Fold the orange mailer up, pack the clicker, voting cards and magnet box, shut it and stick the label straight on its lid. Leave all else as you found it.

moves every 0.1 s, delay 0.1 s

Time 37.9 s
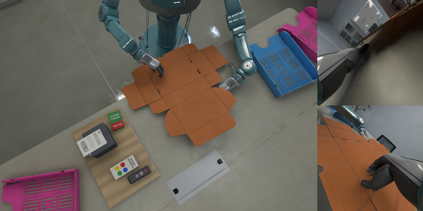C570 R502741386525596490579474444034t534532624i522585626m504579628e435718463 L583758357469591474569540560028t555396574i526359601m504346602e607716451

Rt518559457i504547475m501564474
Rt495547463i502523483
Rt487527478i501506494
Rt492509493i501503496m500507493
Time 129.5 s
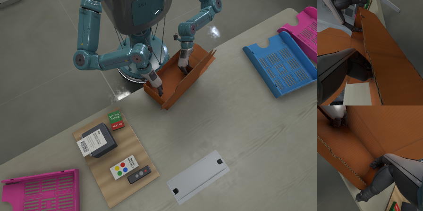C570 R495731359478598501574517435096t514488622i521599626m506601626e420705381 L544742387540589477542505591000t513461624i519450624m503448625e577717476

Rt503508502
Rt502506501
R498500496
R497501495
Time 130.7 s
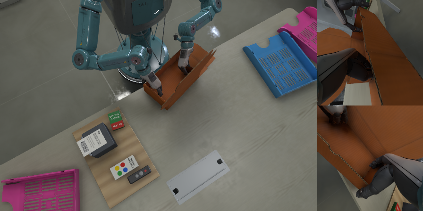C570 R495734358479598500575516436088t517497624i521599626m508600625e418706382 L544742387540589477542505591000t513461624i519450624m503448625e577717476

hold
hold
hold
R499499496504502504500
R500493496507501507500
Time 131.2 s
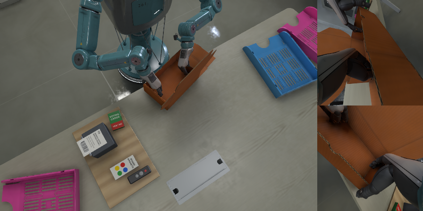C570 R494734358479598501575517436088t517497624i521599626m508601625e419706382 L544742387540589477542505591000t513461624i519450624m503448625e577717476

R501489494509500508500
R501487494510499509500
R502486494509499508500
R502487493507499506500e515483489
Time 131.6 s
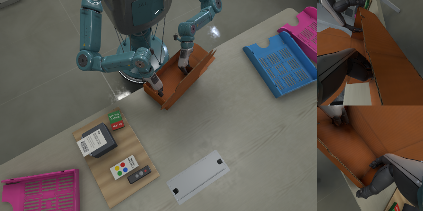C570 R495729358467594513574534442089t517497624i521599626m507602626e428702378 L544742387540589477542505591000t513461624i519450624m503448625e577717476

R501491493505499504500e507483490
R501495494503499502500e503488493
R500497495
R500498496500501500500
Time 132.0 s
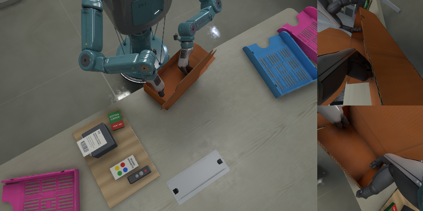C570 R495726357462591519574542447088t517497624i521599626m506601626e430697375 L544742387540589477542505591000t513461624i519450624m503448625e577717476

hold
hold
R501500495500500501500t498504500i500498500m498498500
R503501493501498502500t498505500i500496500m498493500e505491496
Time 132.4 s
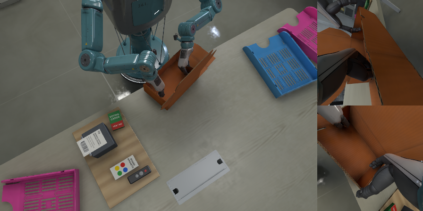C570 R495726357462590519574542448088t517497624i521599626m506601626e430697375 L544742387540589477542505591000t513461624i519450624m503448625e577717476

R504501492501497503500i500496499m498491499e505489495
R503500492501497503500i500496499m498496499e505490496
R503501492501497503500i500496500m498496500e506493497
R503501493500497502500t500504501m498499500
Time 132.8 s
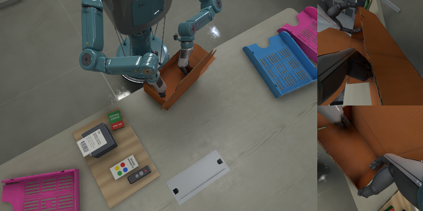C570 R497726355457588520575547453077t515502624i521593625m506594625e433693373 L544742387540589477542505591000t513461624i519450624m503448625e577717476

R502501494t500501500m498497500
hold
Rm497499500
Rt500499500
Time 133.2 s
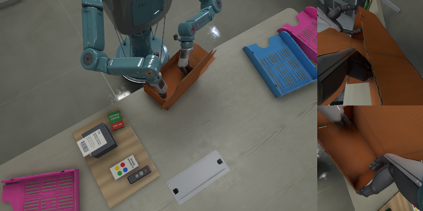C570 R498726354456588519576548456074t515502624i521591625m506591626e434692373 L544742387540589477542505591000t513461624i519450624m503448625e577717476

hold
Rm496499500
hold
R500501495499500500500m495499500
R501503494499499500500
R501505494m495500499
R500506494
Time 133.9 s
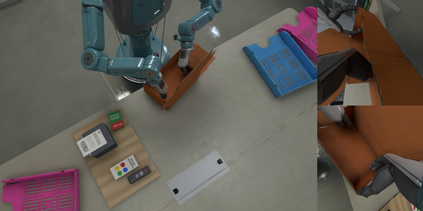C570 R498727354456588518577547457072t515502624i521591625m504589625e434692373 L544742387540589477542505591000t513461624i519450624m503448625e577717476

R500508494
R499510494m496504500
R499512494m496505501
R498514495m496506501
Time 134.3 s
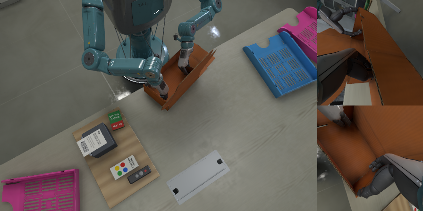C570 R499728353456588517577547457076t516498624i521591625m504588624e435693373 L544742387540589476542505591000t513461624i519450625m503448625e577717476

R497515495t499505501m496506501
R496516496t498507501m497506501
Rt498507501i500499500m499503500
Rt498511501i500497500m501499500
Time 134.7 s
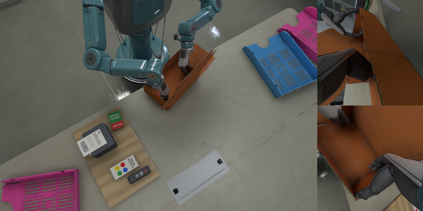C570 R500730353455587518576549457082t517494624i521591625m502592625e437693373 L544742387540589476542505590000t513461624i519450625m503448625e577717476

Rt499517502i500493501m501495500 L502517502
Rt499524502i500490501m501493500
Rt498523502m500494500
R495507498499501499500t498521502i500497500m500496500
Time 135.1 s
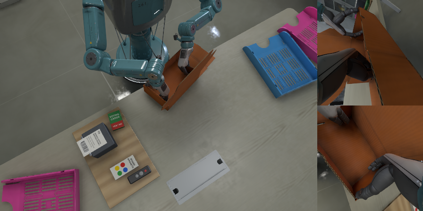C570 R500730353454587518575549456075t518495624i521581626m505589625e437693373 L544742387540589476542505591000t513461624i519450625m503448625e577717476

R495501498499502499500t498518501i500502499m499498499
R496496497498501500500t498514501i500505500m499499500
R498493496498499501500t498509500i500506500m499499500
R498494496498496500500t498504500i500502500m498494500
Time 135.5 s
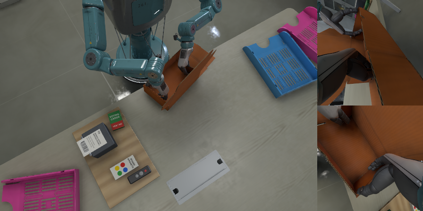C570 R499727353452586518574551456067t517506625i521585626m506592625e437692373 L544742387540589476542505591000t513461624i519450624m503448625e577717476

R497497496498495499500t498499500i500503500m498498500
R497499496498497499500i500503500m498499500
Rt499495500i500505500m498500500
Ri500503499
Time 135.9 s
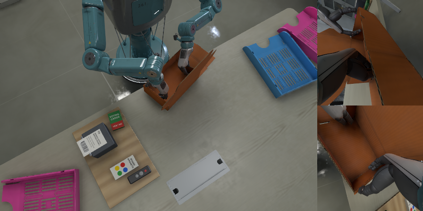C570 R498726353452587514577549460072t515504625i521590626m507593626e436692372 L544742387540589477542505591000t513461624i519450624m503448625e577717476

Rm497498499
R500501496
R500503496i500501500m496498499
R500505496
R499508496m496498500
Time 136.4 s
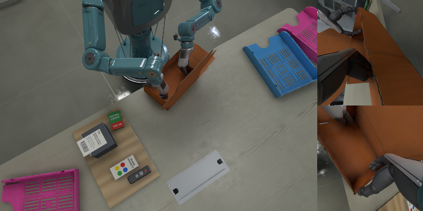C570 R498727353452587514577549460074t515502625i521591625m506591624e436692373 L544742387540589477542505591000t513461624i519450624m503448625e577717476

R498510496m496499500
R497511497m496500501
R497513497m496501501
R496515497t502503500
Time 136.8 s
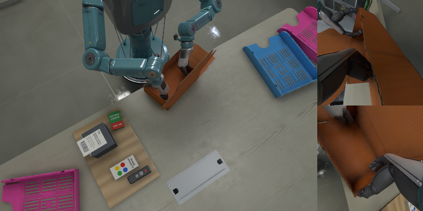C570 R499729353453587513578548460077t513498624i521592625m505589624e436693373 L544742387540589476542505591000t513461624i519450624m503448625e577717476

R495517497t503506500m496502501
R495518497500502501500t504509501
R495520498t505510501m496503501
R494521498t507512501
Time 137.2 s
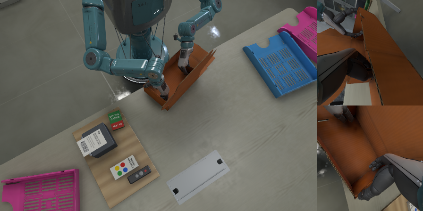C570 R499731353451586514577550461081t507495623i521592625m504591625e436694373 L544742387540589476542505591000t513461624i519450624m503448625e577717476

R495518497t512513501
Rt516513501m495500501
R498511498t517513501
R498511498t519512501
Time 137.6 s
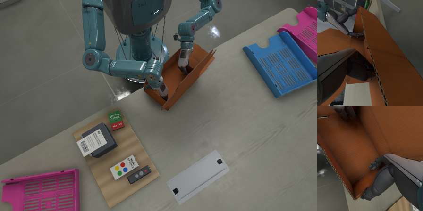C570 R498733353453587513579549462078t506500623i521592625m505593625e435695374 L544742387540589476542505591000t513461624i519450624m503448625e577717476

Rt520512501m494498501
Rt515510502i500497500m496497501
R499506497498500501500t510512501i500491500m498491500
R499501496497495500500t509514501i500488500m498488500
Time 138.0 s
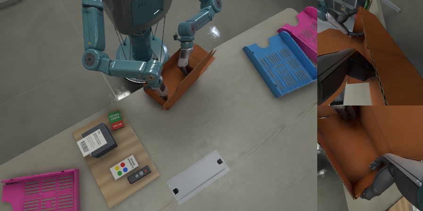C570 R498733352453587512580548464075t508500623i521588625m506593625e435695374 L544742387540589476542505591000t513461624i519450624m503448625e577717476

R499496496496491499500i500488500
R500493495495489497500t506514501i500488500m498488500
R500493495495489495500t504513501i500495500m498488500
R500495495495491494500t503512500i500496500m498488499
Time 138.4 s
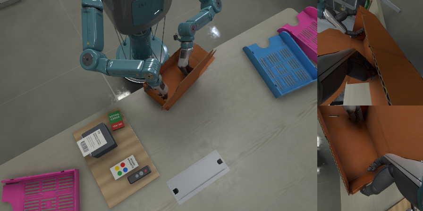C570 R498731351456590500587543476052t513513624i521573625m506586626e431694373 L544742387540589477542505591000t513461624i519450624m503448625e577717476

R500498495494491493500t502509500i500498500m498487499
R499501495494491492500t501503500m498487499
R499502494494491492500t501499500m498498499
R499503494494491492500t501509498i500493498m498497498
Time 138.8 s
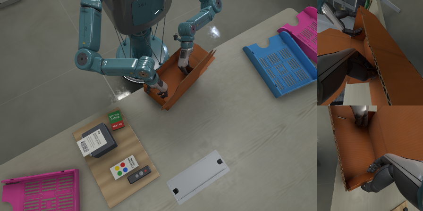C570 R499731350468594488594531487042t515519624i521572625m506580626e425695374 L544742387540589476542505591000t513461624i519450624m503448625e577717476

R499503494494489491500t502521495i499485496m499494497
R500504495494487492500t503528492i499482495m499490497
R500504495494487492500t502518494i500489497
R501504494494487492500t502513496i500492498m499489498
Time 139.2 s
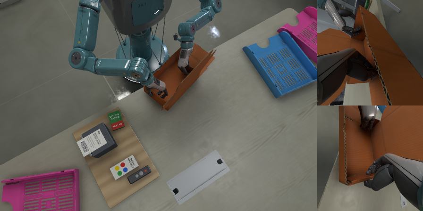C570 R499732348483595475598518504018t515535621i521558622m505576624e417696376 L544742387540589477542505591000t513461624i519450624m503448625e577717476

R500504494494486492500t502506499i500496500m499493499
R499504493493484494500t502500501i499500501m500497500
R499505492494483495500t502497502i500503502m500501501
R499505491495483495500t501494502i500504501m500503501
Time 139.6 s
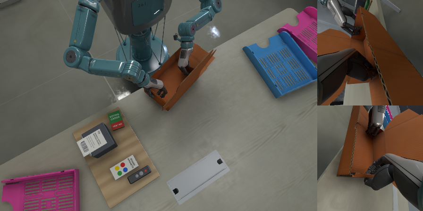C570 R500732347500594465596510526016t516535622i521560624m505572624e412697378 L544742387540589476542505591000t513461624i519450624m503448625e577717476

R499504491495483495500t500493502i500503501m500502501
R499504492495482495500t499490502i500511501m500498501
R500504492496483495500t499492501i499511501
R500503494497489497500i499509500
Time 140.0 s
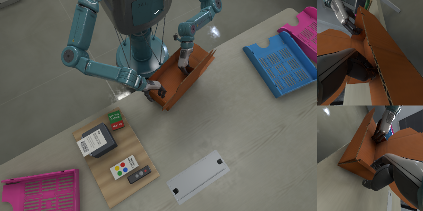C570 R500733344517591462587505550033t515525624i521571625m505573626e410697379 L544742387540589476542505591000t513461624i519450624m503448625e577717476

Ri500502500
R501501498500500500500i500498500m499497499
hold
R501501499500500500500i500498500m499496499 L501501499500500500500
hold
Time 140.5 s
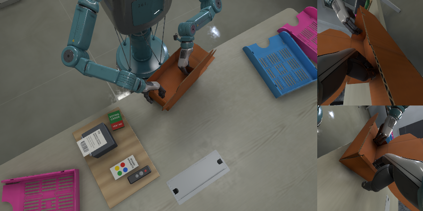C570 R500733344519590461585505553035t515523624i521572625m504573626e410697379 L544741387540589477542505591000t513461624i519450625m503448625e577717476

hold
Rm500497499
hold
hold
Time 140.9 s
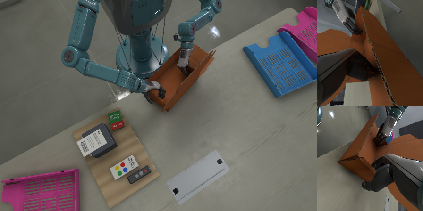C570 R500733344519590461585505553034t515523624i521572625m503572625e410697379 L544741387540589476542505590000t513461624i519450625m503447625e577717476

R500502498500497499500m501497499 L501509502502500500500
R500502496499493498500 L501515503503500500500
R500503494498488496500 L501516504
R500504493498485495500 L502516504
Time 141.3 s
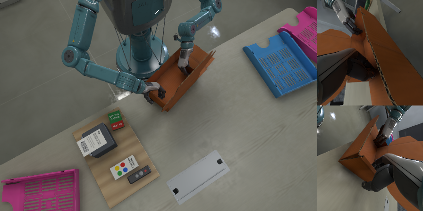C570 R501733343524589462581504559034t515523624i521572625m504572625e411697379 L544741387540588476543505590000t513461624i519450625m503447625e577717476

R501504493498485495500m500497500
R501504494499488496500 L502516503
R501503496500493498500
hold
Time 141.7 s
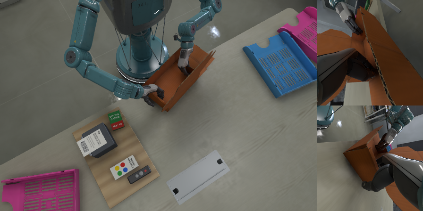C570 R501735341537586466568500574033t515523624i521572625m505571625e413699379 L544742387540588476543506590000t512461624i519450625m503447625e577717476

hold
R500506498i500499500m499498500
R500510497500500501500m499499500
R499512497500499501500
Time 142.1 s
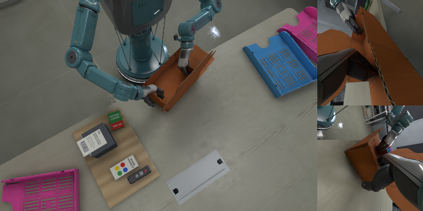C570 R501736341538586466567500574034t515523624i521572625m504571625e414699379 L544742387540588476543506590000t512461624i519450625m503447625e577717476

R499511497
R500511498500499500500
R500510498500499500500i501499500
R499508498m501498499
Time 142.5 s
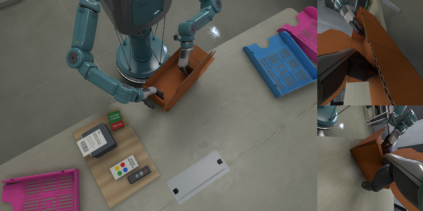C570 R501739340538586467566500575034t515523624i521572626m503571626e415700379 L544742387540588476543506590000t512461624i519450625m503447625e577717476

hold
Rm501499499
hold
R500508498i499499499
R500511498
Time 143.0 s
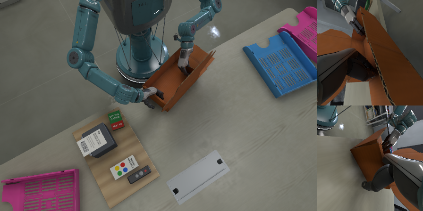C570 R501740340538587468566500575034t515523624i522571626m504571625e415700379 L544742387540588476543506590000t512461624i519450625m503447625e577717476

R499514498m500499500
R499517498i500499500
R499519498
R499519498
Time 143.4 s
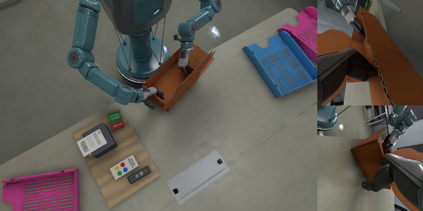C570 R501740340538587468566499575034t515523624i521571625m504571625e415700379 L544742387540588475543506590000t512461624i519450625m503447625e577717476

hold
hold
R500521497
R500522497m499499500
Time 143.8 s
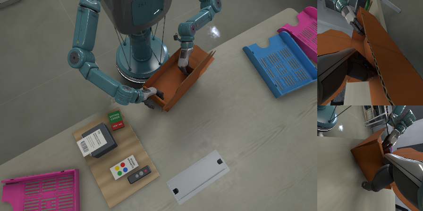C570 R501740340538587469566498575033t515523624i521571625m504571625e416701379 L544742387540588475543506590000t512460624i519449625m503447625e577717476

R501502498500500500500 L501502498500500500500
Ri500499501m500499501
R502503497
hold
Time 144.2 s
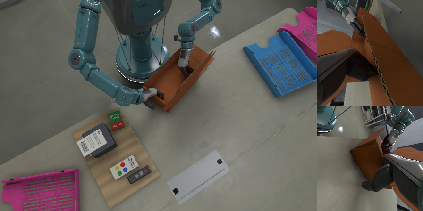C570 R501740340537588471566497575034t515523624i521571626m504571626e416700379 L544741386540588475543507590000t513461624i519450625m503447625e577717476

L500502499501500500500
R500504500m500499499 L500503499
R500507500i500500499 L500504500
R500511500 L501506500
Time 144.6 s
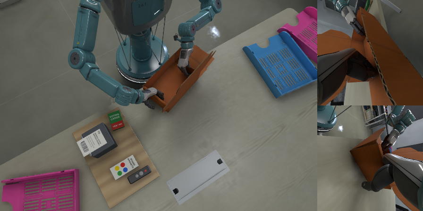C570 R501740340538588470566498575033t515523624i521571626m504571626e416700379 L544741386540588475543506590000t513461624i519450625m503447625e577717476

R500514500 L501508499
R500517499 L501510499
R500517499
hold
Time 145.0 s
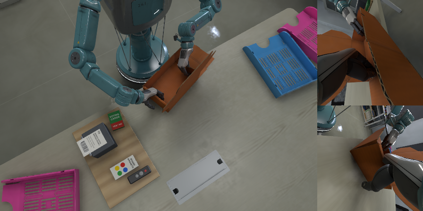C570 R501740340538588471566497575033t515523624i521571625m504571625e417701379 L544741386540588474543507590000t513461624i519450624m503447625e577717476

hold
hold
hold
Rm500500499
hold
hold
Rm500500501
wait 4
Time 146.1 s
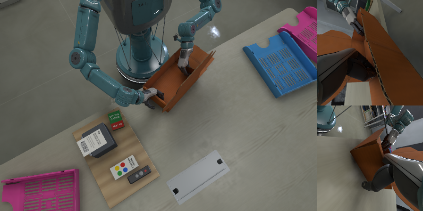C570 R501740340537588472566496575033t515523624i521571625m504571626e417701379 L544741386540588474543507590000t513461624i519450624m503447625e577717476

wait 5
Rt500495500i500505500m500505500
Rt500494500i500506500m500506500
hold
hold
hold
hold
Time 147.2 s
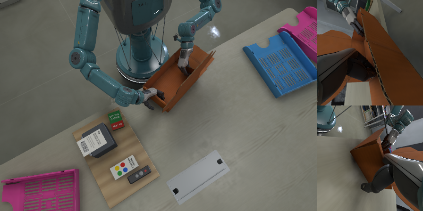C570 R501740340537588472566496575045t515517624i521577625m504577626e417701379 L544741386540588474543507590000t513461624i519450624m503447625e577717476

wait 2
R500515499
R500512499
R500509499
R500506499 L501510500
R500503499
R500500499
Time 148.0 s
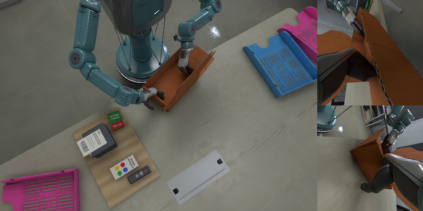C570 R501740340537588471566497575045t515517624i521577625m504577626e416700379 L544742386540588474543507590000t513461624i519450624m503447625e577717476

R500499499
hold
hold
R501499499t500503500i500501500m500497499 L501512500
